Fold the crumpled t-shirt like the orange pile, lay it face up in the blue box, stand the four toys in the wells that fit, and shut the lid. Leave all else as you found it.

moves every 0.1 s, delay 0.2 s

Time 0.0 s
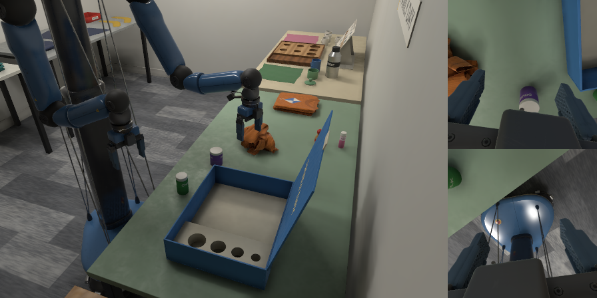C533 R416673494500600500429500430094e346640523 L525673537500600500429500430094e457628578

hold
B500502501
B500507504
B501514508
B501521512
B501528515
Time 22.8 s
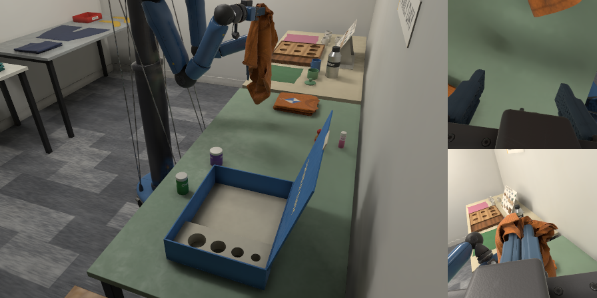C533 R541573621568509572573500431006e460634596 L546671677499574433400500502094e468640710

hold
L491502497499493500500
L482504494497486499500
L479504492496485499500
L480504491496485499500
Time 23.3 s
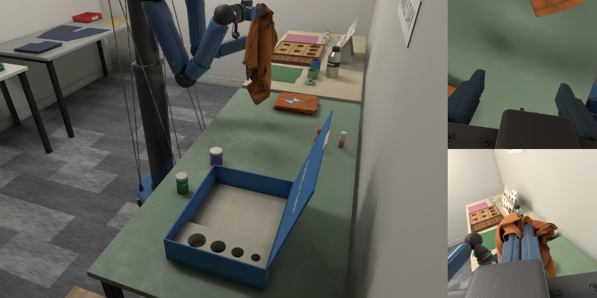C533 R541573621568509572573500431006e460634596 L544671676502574433400500498094e465640709

L483504491497485499500
L488503493498488499500
hold
L500500500499499500500
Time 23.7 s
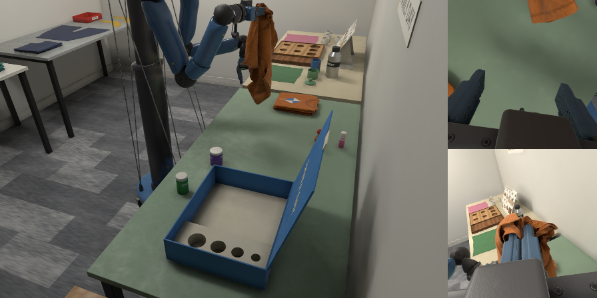C533 R541573621568509572573500431006e460634596 L536673672519570431403501475094e445637708

L501500500
hold
hold
hold
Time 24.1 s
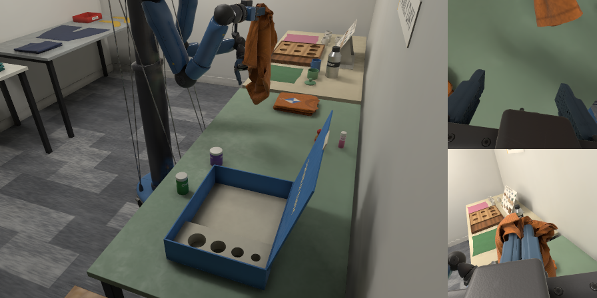C533 R541573621568509572573500431006e460634596 L535673671523569431405501470094e442636708

hold
hold
hold
hold
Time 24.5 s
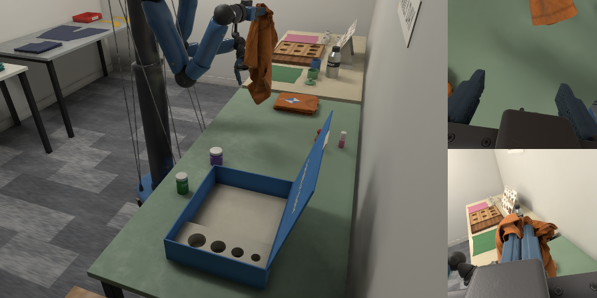C533 R541573621568509572573500431006e460634596 L535673671522569431405501470094e442636708

hold
hold
hold
hold
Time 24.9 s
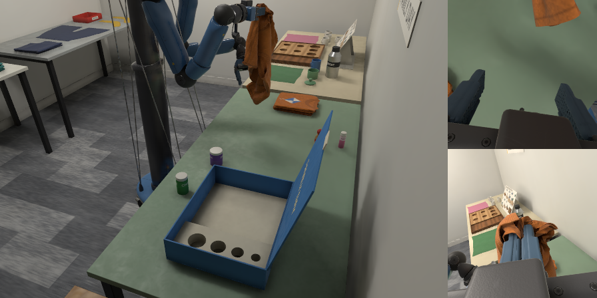C533 R541573621568509572573500431006e460634596 L535673671522569431405501470094e442636708

hold
hold
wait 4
R505500498 L505500494500494500500
R511500496 L511501488500488500500
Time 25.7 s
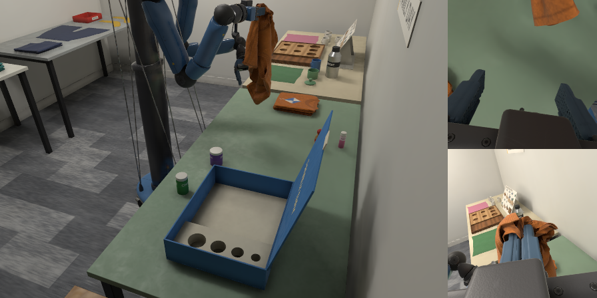C533 R541573621568509572573500431006e460634596 L535673671522569431405501470094e442636708

R513499495 L512502485500486500500
R512500495 L512502485500486500500
R511500495 L511502486500486500500
R511499495 L510502486500486500500
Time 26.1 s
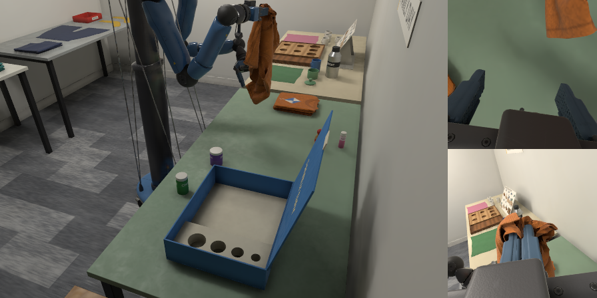C533 R544573620568509572573500431006e462633595 L538674668530569435409501459094e440636712

R510499496 L509502486500486500500
R510500496 L509502487500486500500
R510500496 L508502487499486500500
R509500497 L507502487499486501500
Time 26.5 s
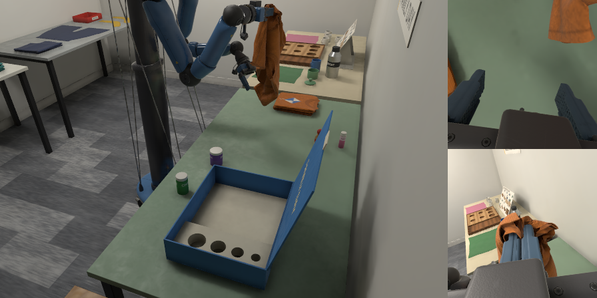C533 R550573617568509572573500431006e465632594 L543675661545570444421501438094e441636718

R508499497 L505503488500486501500
R507499497 L504503488500487499500
R506500497 L504502486497491495500
R506500497 L504501486494495492495
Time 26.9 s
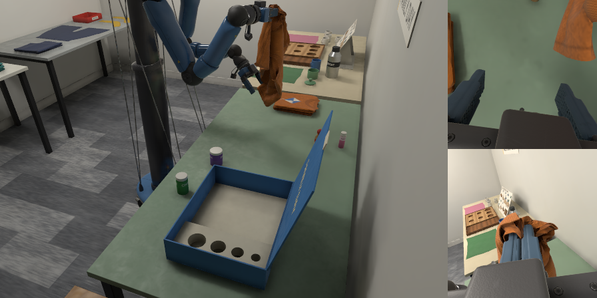C533 R554573616568509572573500431006e468630593 L546677655555570455436500423094e446636723

R506499498 L503501486493497491500
R506499498 L503501486493498490493
R506499498 L503502486494498490500
R506500498 L502502485494498490500
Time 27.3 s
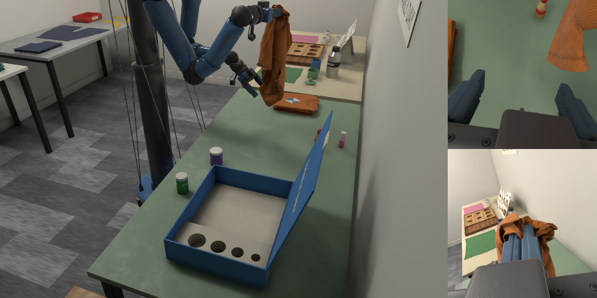C533 R557573615568509572573500431006e469629592 L548677648567560456445501417093e448637726

R505500498 L501502485493498489500
R505500498 L501503486493498490495
R504499498 L500502486494498490500
R503499498 L499502486494498490500
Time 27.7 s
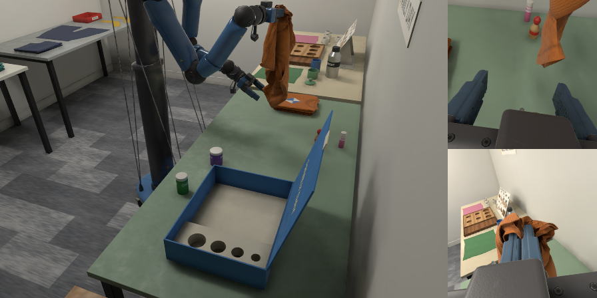C533 R560573614568509572573500431006e471628591 L549678642577544453447501415087e452637727

R503499498 L498503487493498490500
R503500499 L498502488493498491500
R502500500 L499500491496499494500
L500499497498500497497
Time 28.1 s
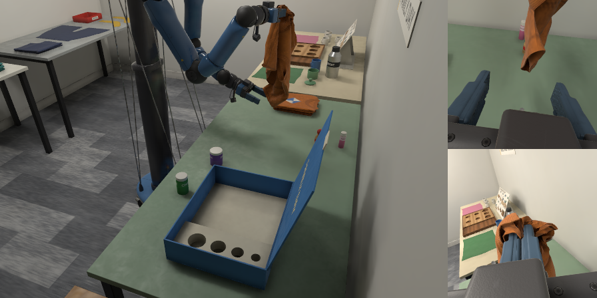C533 R562573613568509572573500431006e472628591 L549680636583528452450501413082e456638726

L500499500499500499497
hold
hold
hold
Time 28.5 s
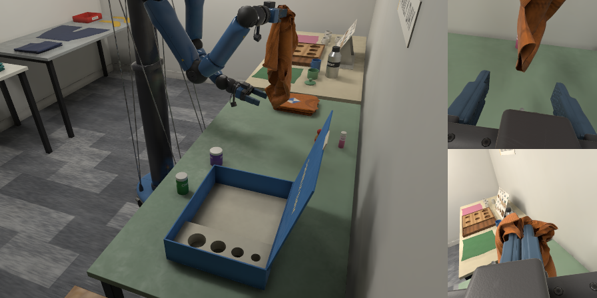C533 R562573613568509572573500431006e472627591 L549680633585521452451500413079e458639724

hold
hold
hold
hold
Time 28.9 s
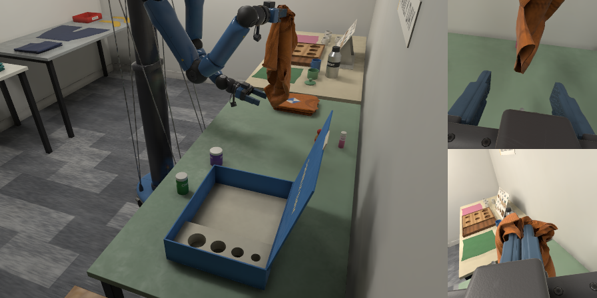C533 R562573613568509572573500431006e472627591 L549680633585521452451500413079e458639724

hold
hold
hold
hold
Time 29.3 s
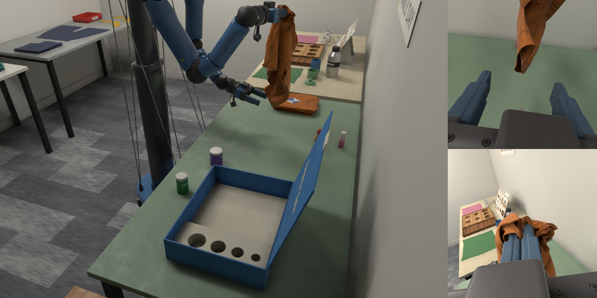C533 R562573613568509572573500431006e472627591 L549680633585521452451500413079e458639724

hold
hold
hold
hold
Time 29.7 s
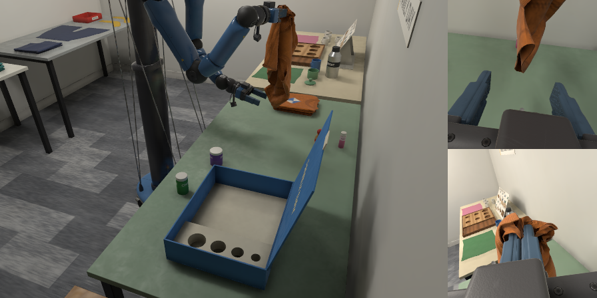C533 R562573613568509572573500431006e472627591 L549680633585521452451500413079e458639724

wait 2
L512502492499501497491
L524505484497502494481
L526505483496502494500
L523504484496502494476
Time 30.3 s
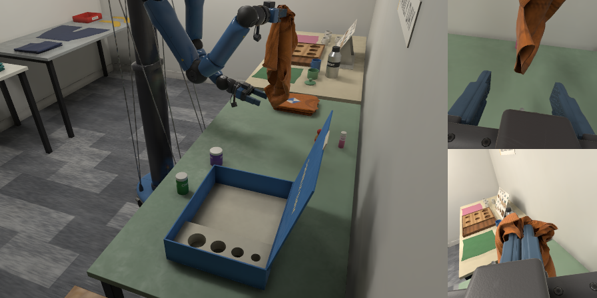C533 R562573613568509572573500431006e472627591 L549680633585520452451500413079e460639722

L521503486497501496500
L518501489499501498495
L514500492
L510500494499500499500
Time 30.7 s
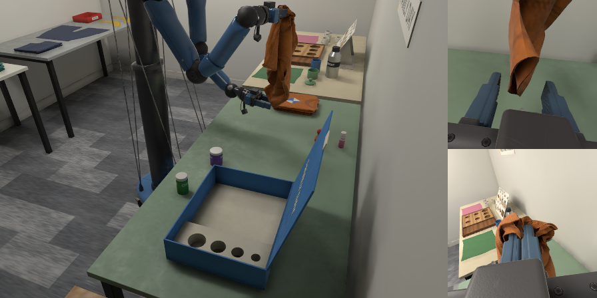C533 R562573613568509572573500431006e472627591 L562683625585509448448500414055e467640710

hold
L501500499
hold
L500499500500500500488
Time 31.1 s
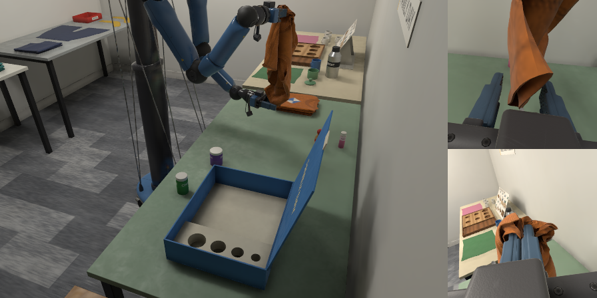C533 R562573613568509572573500431006e472627591 L566683622585507448448500415050e471640706

hold
hold
hold
hold
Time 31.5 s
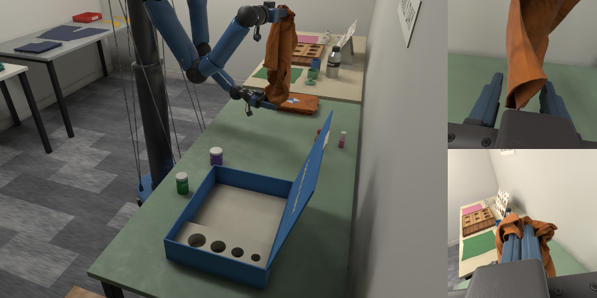C533 R562573613568509572573500431006e472627591 L567683622585507448448500415050e471640706

hold
L499500500500500500487
hold
hold
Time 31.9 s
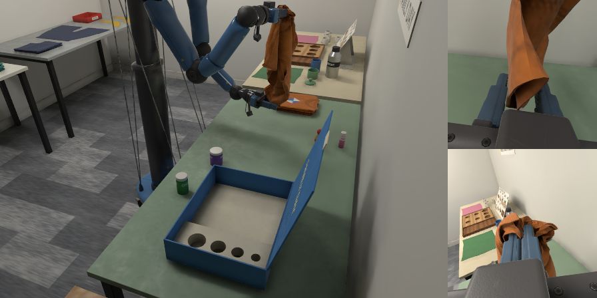C533 R562573613568509572573500431006e472627591 L567683622585507448448500415032e471640706

hold
L500500500500500500490
L500500500500500500490
L500499500500500500497
hold
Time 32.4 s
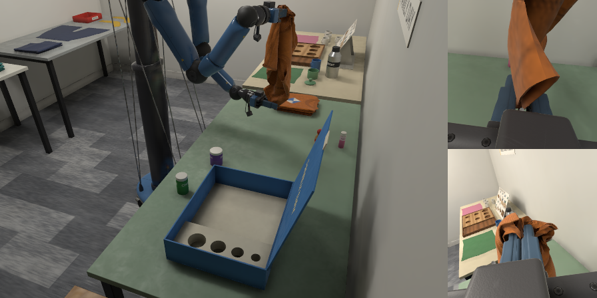C533 R562573613568509572573500431006e472627591 L566683622585507448448500415014e471640706

hold
hold
L500500500500500500494
L500500500500500500494
hold
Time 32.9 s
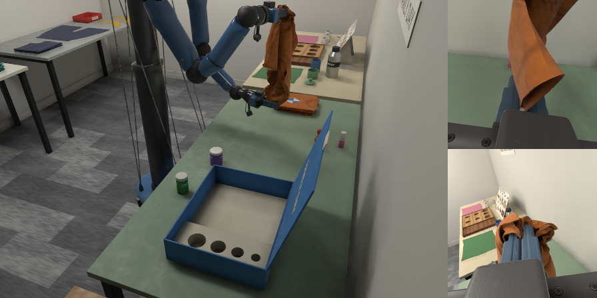C533 R562573613568509572573500431006e472627591 L566683622585507448448500415011e471640706

hold
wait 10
R500505490498501503500 L508492510502500503500
R499510482496503505500 L515485519504500506500
R499508484496503504500 L512487517503501505500
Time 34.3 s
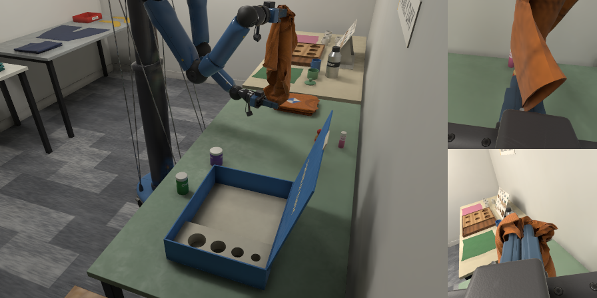C533 R562573613568509572573500431006e472627591 L566683622585507448448500415007e471640706

R500505490497502503500 L507491511502501503500
R500504493498501502500 L505493508502500502500
R500504493498501502500 L506493507501500502500
R500504493498502502500 L506494507502500503500
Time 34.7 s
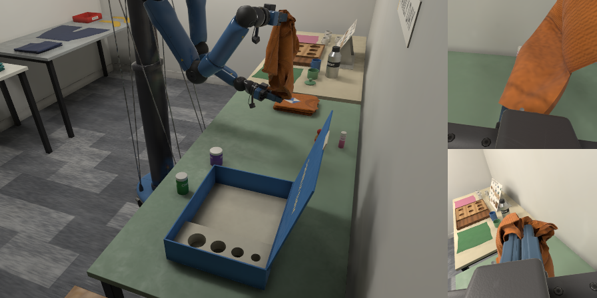C533 R562577606570517569570501429006e473627588 L571678629584515448447500415007e467640710

R500504493498502502500 L505494507
R499503494498501502500 L505493507501500502500
R499502495 L504494506501500502500
R500503495499501502500 L504494506502500502500
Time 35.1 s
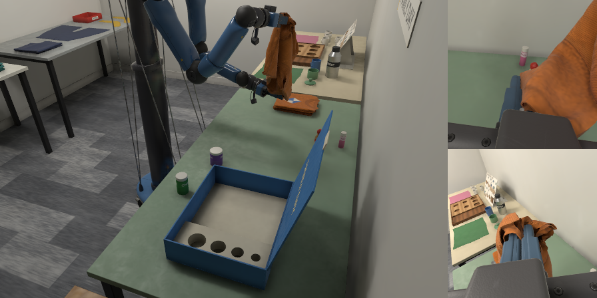C533 R562579604571521567569501427005e473626587 L574675631583519448447500415007e466640711

R500504495498501502500 L504494506502500502500
R500503495498501502500 L504494505501501502500
R500503494 L505494505501501502500
R499503494499501501500 L504495505501500502500
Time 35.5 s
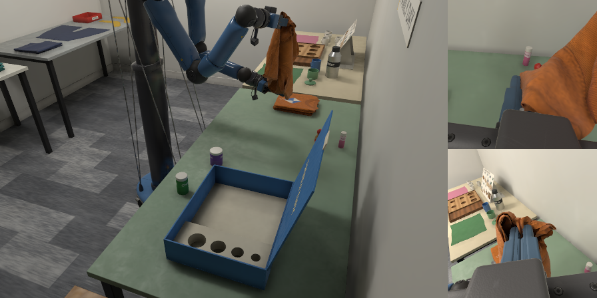C533 R562581601571525566568501426004e473626586 L576672634583523449447500415007e465640711

R499506492497502503500 L507491508502500503500
R500509487496503505500 L510486513503501505500
R500512483495503506500 L512481515504501506500
R500513482494503506500 L513479515504501506500
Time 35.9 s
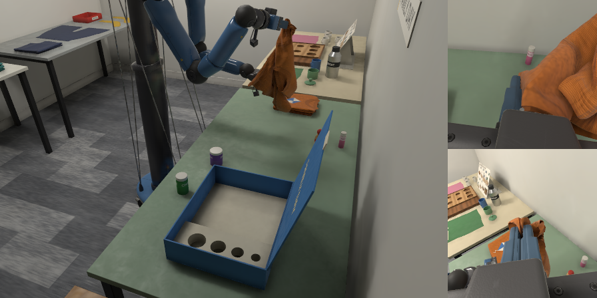C533 R562583598571529564566501425004e473625585 L578670637581527449447500416007e465640711

R500513482494504506500 L513478514505502506500
R500514483494504507500 L512478513506506506500
R499515483495504508500 L512478512506508506500
R499514483495503508500 L511478512506509506500
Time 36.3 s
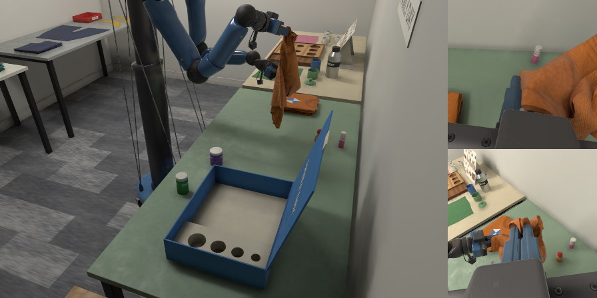C533 R562588590571541557562500422004e474624583 L584660644577538449444501417007e467640710

R500514484495503508500 L511477512507509505500
R500515484495504508500 L511476512507509505500
R499515484494504508500 L510476511507509506500
R499515484494503508500 L509476511506509506500
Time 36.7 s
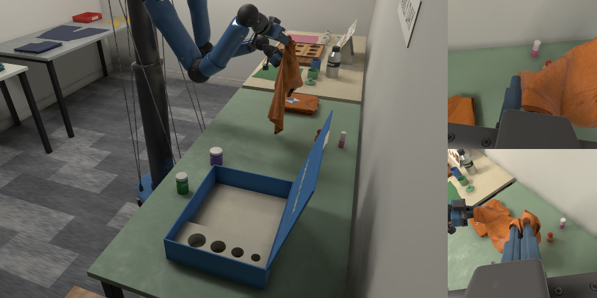C533 R562595582568554550559501419004e476623581 L589650649566549443433503425007e476640707

R500515484495503508500 L509476510506509506500
R500515485495504508500 L509475510507509506500
R499515486495504508500 L509475510507509506500
R499516486495503508500 L509475509507509506500
